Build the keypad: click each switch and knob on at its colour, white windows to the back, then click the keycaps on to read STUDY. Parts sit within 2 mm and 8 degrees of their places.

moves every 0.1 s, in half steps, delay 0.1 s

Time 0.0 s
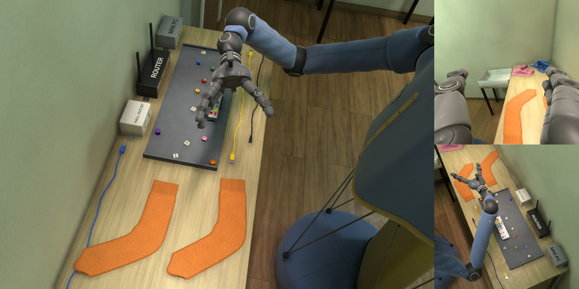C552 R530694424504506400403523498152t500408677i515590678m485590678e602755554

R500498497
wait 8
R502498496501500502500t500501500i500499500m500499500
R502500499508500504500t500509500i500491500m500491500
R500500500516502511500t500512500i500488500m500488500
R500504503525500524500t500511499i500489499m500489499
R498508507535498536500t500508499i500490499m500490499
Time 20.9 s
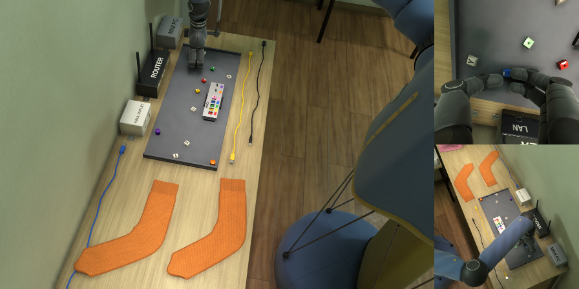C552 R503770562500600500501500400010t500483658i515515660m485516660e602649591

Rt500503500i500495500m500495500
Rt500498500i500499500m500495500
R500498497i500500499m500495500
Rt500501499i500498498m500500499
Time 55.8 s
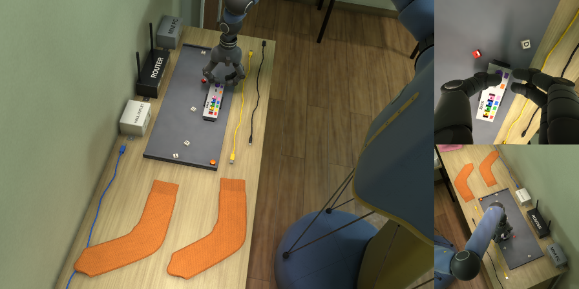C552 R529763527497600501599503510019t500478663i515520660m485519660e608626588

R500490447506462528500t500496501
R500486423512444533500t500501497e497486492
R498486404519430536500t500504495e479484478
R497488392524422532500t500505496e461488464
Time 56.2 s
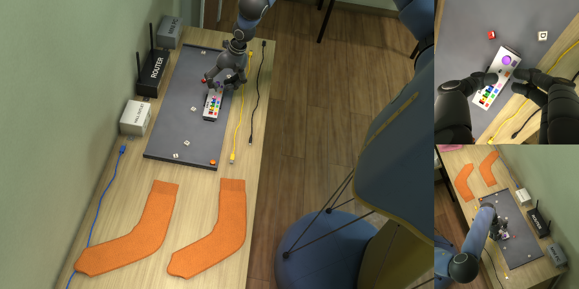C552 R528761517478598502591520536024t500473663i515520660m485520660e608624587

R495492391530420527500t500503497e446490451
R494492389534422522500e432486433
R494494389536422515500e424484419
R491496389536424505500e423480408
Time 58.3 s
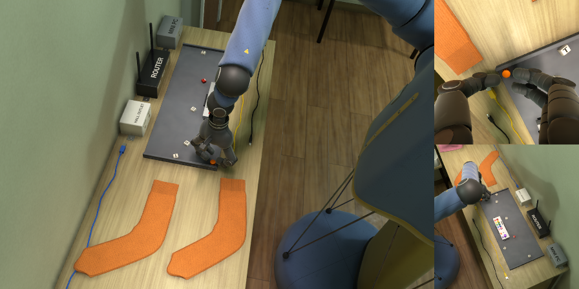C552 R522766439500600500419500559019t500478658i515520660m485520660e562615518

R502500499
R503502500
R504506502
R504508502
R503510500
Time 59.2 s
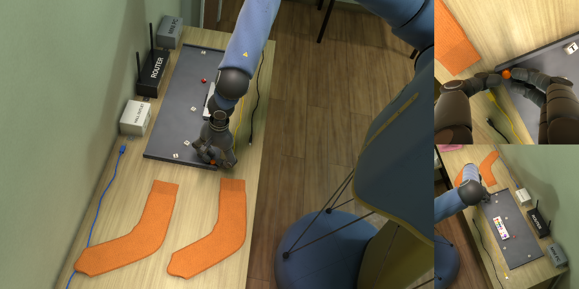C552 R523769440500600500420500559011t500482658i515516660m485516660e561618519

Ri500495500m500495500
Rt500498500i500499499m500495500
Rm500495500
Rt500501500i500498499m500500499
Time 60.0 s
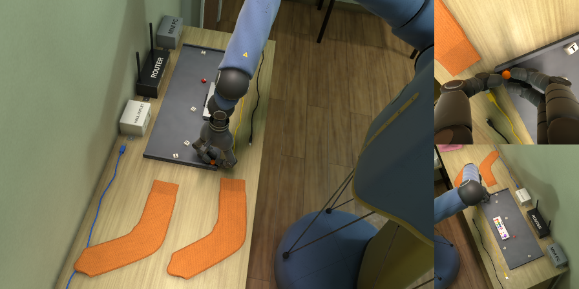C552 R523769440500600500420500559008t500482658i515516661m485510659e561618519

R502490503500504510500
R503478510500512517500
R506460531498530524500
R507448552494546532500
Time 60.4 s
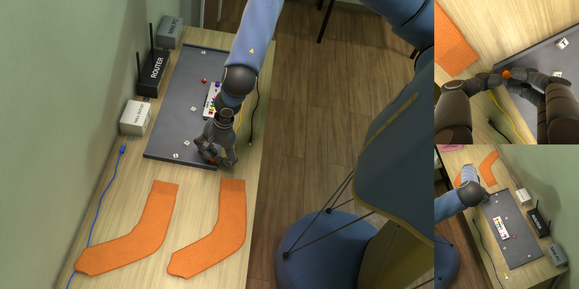C552 R523766442491600500425493565007t500483658i515516661m485510659e563616521

R507452572486562535500e551476587
R509464586481576534500
R507478592474580532500
R506490591472578529500
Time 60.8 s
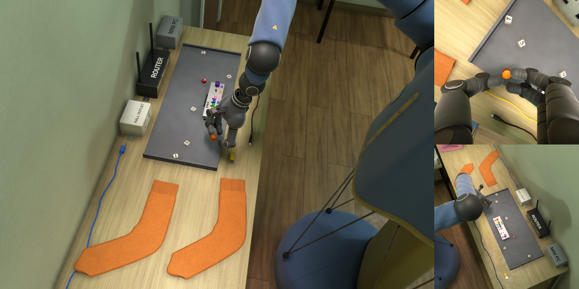C552 R523757459466594500468488594007t500483658i515516661m485510659e573610539

R505496594468578521500e553528600
R504496592465578514500e560528603
R503498590464576502500e563530598
R503500593464576495500e567530592
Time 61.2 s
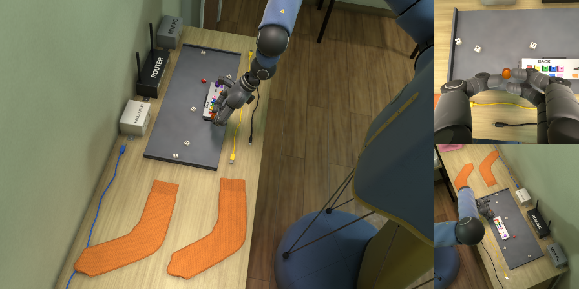C552 R524756480454589501527513596007t500483658i515516661m485510659e585616561

R503502593466578485500e563530580
R500504593468580477500e558524567
R497506590471578472500e543520548
R497506590478578467500e529520536
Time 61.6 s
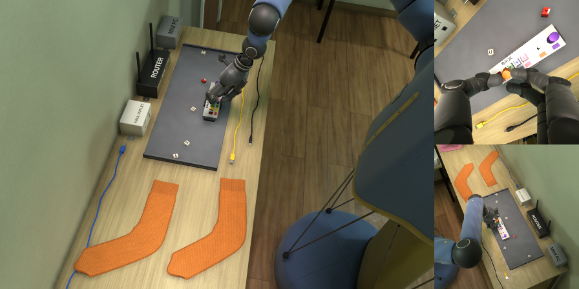C552 R524758501467595501577526558007t500483658i515516661m485510659e599621578

R498506577485568466500e509518516
R498506561492556466500
R498504537496536471500
R496502515499520478500
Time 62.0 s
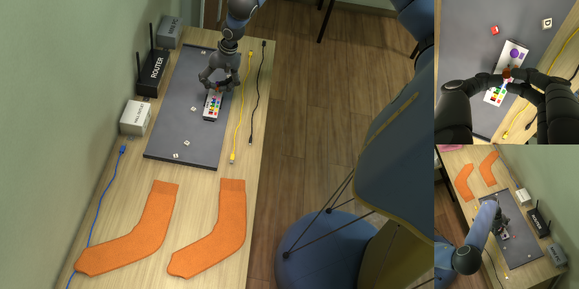C552 R524760517492600500599508513007t500483658i515516661m485510659e602624583

R500500503502506489500
hold
R500498497502500499500
hold
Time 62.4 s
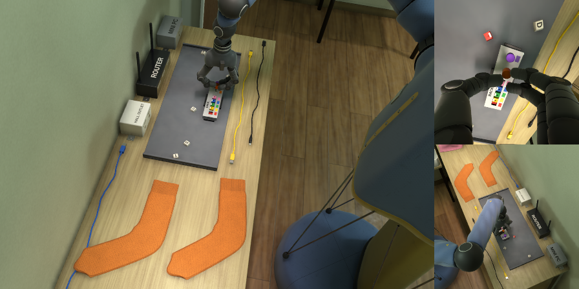C552 R524760518500600500600500508007t500483658i515516661m485510659e599625581

hold
hold
hold
R500500497
R499504496
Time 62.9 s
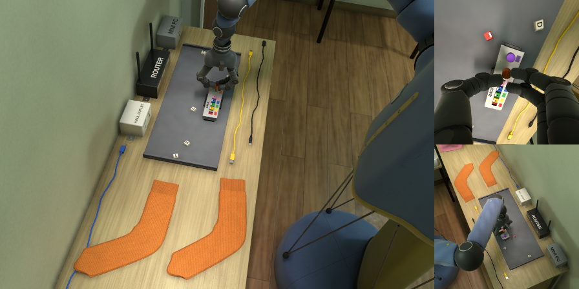C552 R524761518500600500600500508007t500483658i515516661m485510659e599625580

R499506496
R500508497
R502508499t500502499
R502510499i500496498
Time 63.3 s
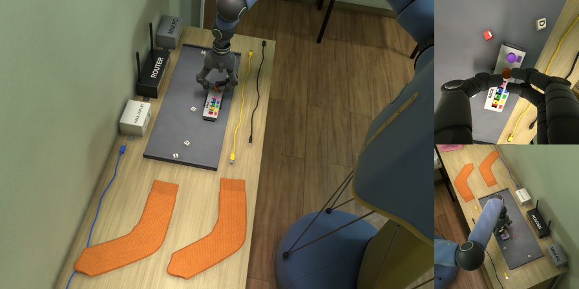C552 R524763518500600500600500508007t500483658i515516661m485510659e598627580

R500508497
R500506497
R500504497
R500502497
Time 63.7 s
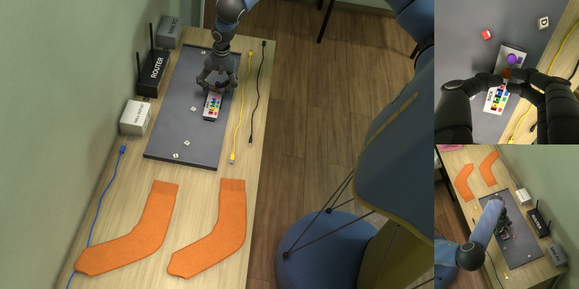C552 R524765518500600500600500508007t500483659i515516661m485510659e597628580

R500500497
hold
hold
R500498497
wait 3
Rt500501500i500497499
Rt500501500i500499500
Rt500499500i500501500m500501500
Rt500497500i500503500m500503500
Rt500495500i500504500m500505500
Rt500497500i500504500
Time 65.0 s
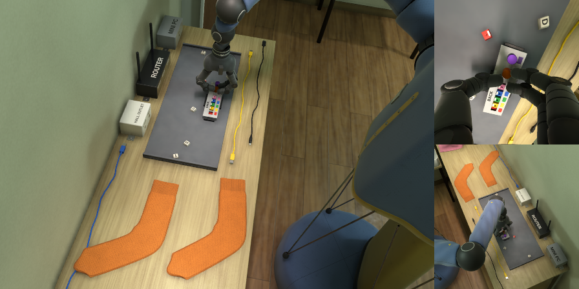C552 R524765518500600500600500508009t500482658i515517661m485511659e597628580

Rm500506501
Ri500501499m500505500
Ri500499499m500504500
Rm500502500
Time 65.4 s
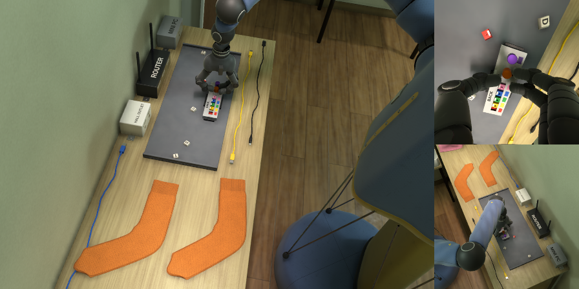C552 R524765518500600500600500508017t500479658i515520661m485517660e597628580

R502494499
R502490499
R502486499
R504484499
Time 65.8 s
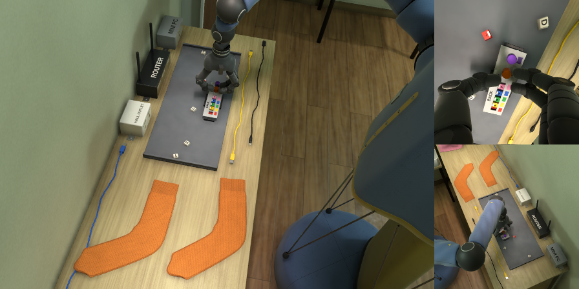C552 R524764518500600500600500508018t500479658i515520660m485519660e598628581

R510486503
R519492508
R523498510
R515504506
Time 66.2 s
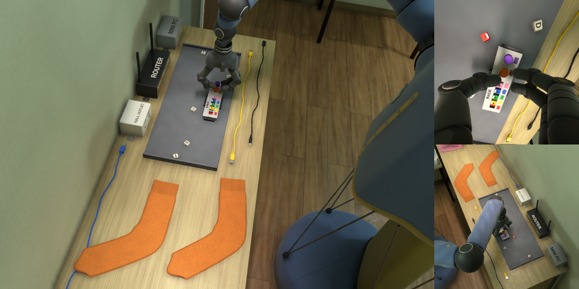C552 R527762519500600500600500508018t500479658i515519660m485519660e601627583

R506510501
R502512499
R500512497
R502512499t500500501
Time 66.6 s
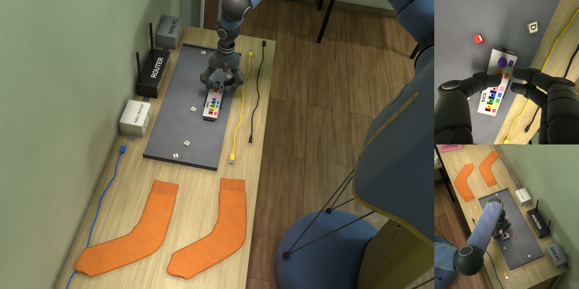C552 R528764520500600500600500508017t500479658i515519660m485519660e601628583

R503516498
R504520499t500499504
R504522499
Rt500498506
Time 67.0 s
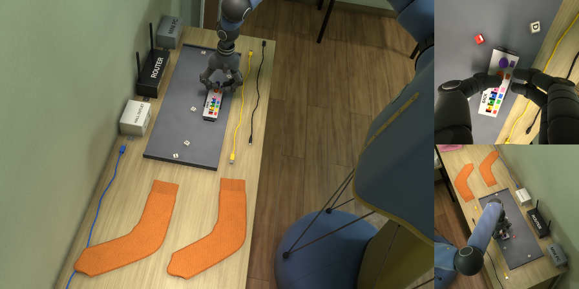C552 R527765520498600500600502508015t500481655i515519660m485519660e601629584

Rt500497507
Rt500496508
Rt500495508
R509516498t500494509
R509508498
R507502500t500493509
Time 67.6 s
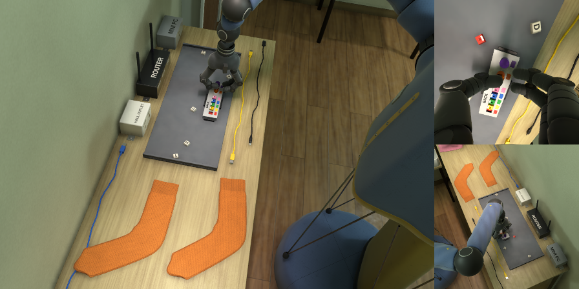C552 R527765520498600500600502508015t500482656i515519660m485519660e601629584

R506496498
R503492498500502497500t500494506e499496498
R500492500501506502500e503494500
R497490502503516508500t500495503
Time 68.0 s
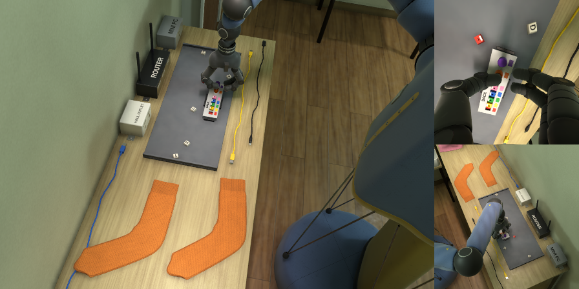C552 R528763520499600500600501508018t500479662i515519660m485519660e602628584

R494486505501538512500t500497501
R490482510501558514500t500501498
R486486515498576517500t500504495e521516522
R484492515496586518500e520518523
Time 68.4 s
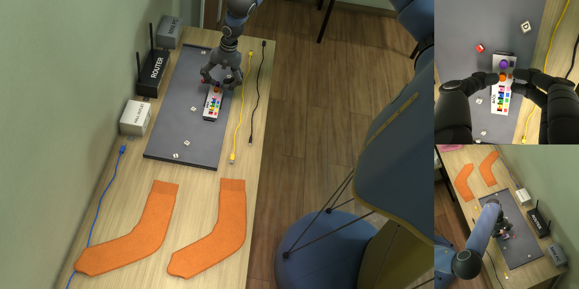C552 R526760523490599503596510474021t500476663i515519660m485519660e606629588

R482494516492590516500e517526522
R482494519489592516500t500501499e516528521
R482496519485592514500e513528518
R480496517484590509500e506530515
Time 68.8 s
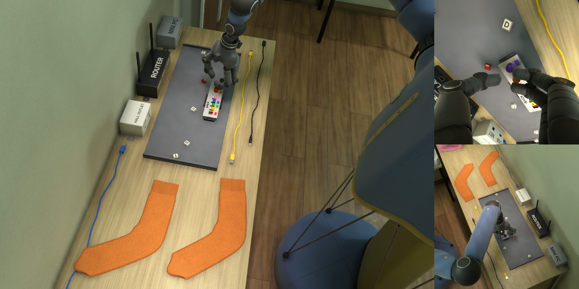C552 R522759526482598506563516424018t500479659i515519660m485519660e609632591

R480498517484590505500e501530512
R479500518482590503500e498528507
R479500518482592499500e491530502
R479500518484592495500e486528498
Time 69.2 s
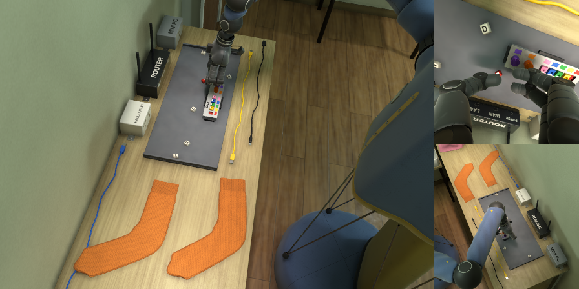C552 R517760531482598506499506400017t500479659i515519660m485519660e609638593

R480508517486590491500e481530494
R479514516487584490500e476520488
R482520516489574488500e469504478
R488520511493556488500e474504482
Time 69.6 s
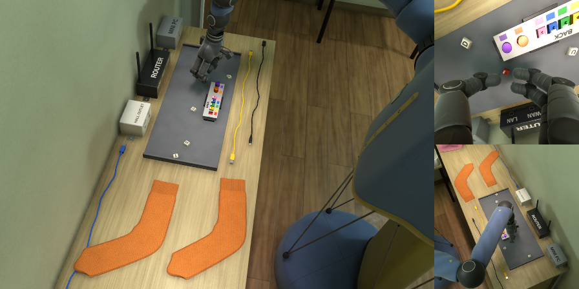C552 R512762536493600502431497427017t500479659i515519660m485519660e603642590

R492514503496532491500e476514485
R498508501498516494500e487512492
Re492506496
hold
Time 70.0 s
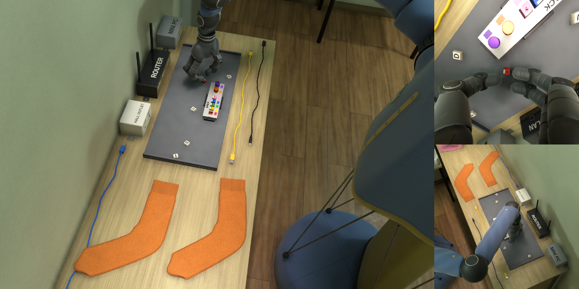C552 R511766537499600500417499445017t500479659i515519660m485519660e600643588

hold
hold
R500498497
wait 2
R499502498499500498500
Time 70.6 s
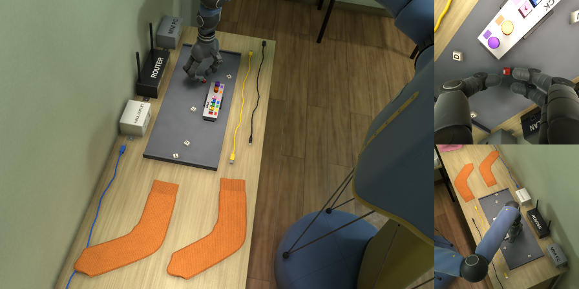C552 R511766537499600500417500445017t500479659i515519660m485519660e600643588

R499508498499502498500
R499514498
R500516500t500504500i500496500m500496501
R502512499t500505500i500495500
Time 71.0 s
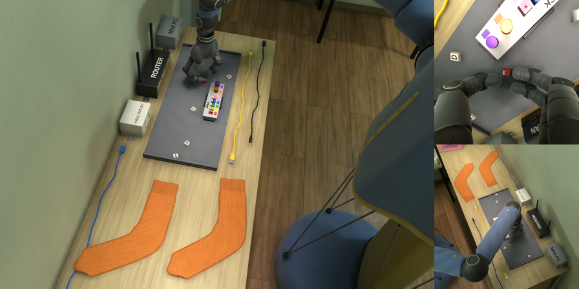C552 R510768537500600500416500445017t500479659i515519660m485519660e599645588

R500508497t500505500i500495500m500495500
Rt500504500i500495500m500494500
Rt500504500i500495500m500495500
Rt500499500i500499500m500495500
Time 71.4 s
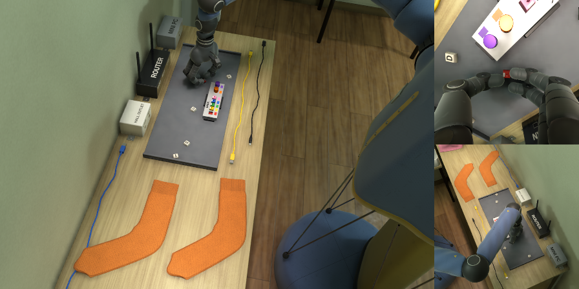C552 R510770537500600500416500445007t500484659i515514660m485513660e599646588

Rt500501499i500498499m500499500
Rt500503498i500497498m500499499
Rt500504497i500497498
Ri500496498m500498499
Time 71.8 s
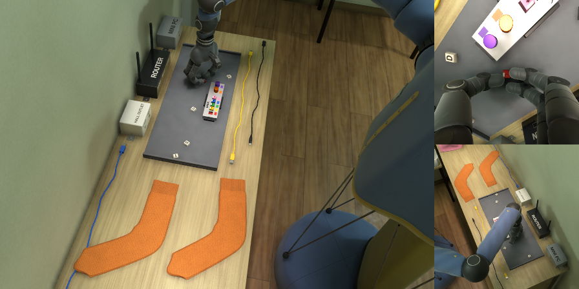C552 R510770537500600500416500445005t500484659i515514661m485509660e599646588

hold
R500496497
R504488495502496506500i500495498
R504478489505490514500
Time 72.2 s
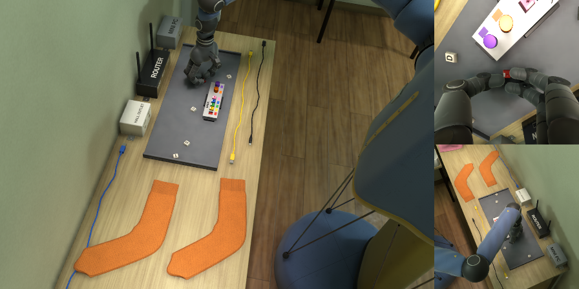C552 R511769537499600500417499444004t500485659i515515661m485508659e600646588

R506460478508474521500
R511450464512454526500e535466516
R512454453516438528500e531464512
R512466443522428526500e520474507
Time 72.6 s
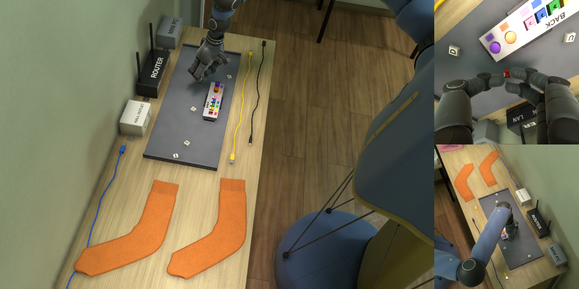C552 R512762532482598505434492425003t500485658i515515661m485508659e605641591

R513478440526424521500e506478498
R513490440528424517500e496482491
R513494440530424510500t500503500i500494497e484484482
R512494439531426504500e476480475
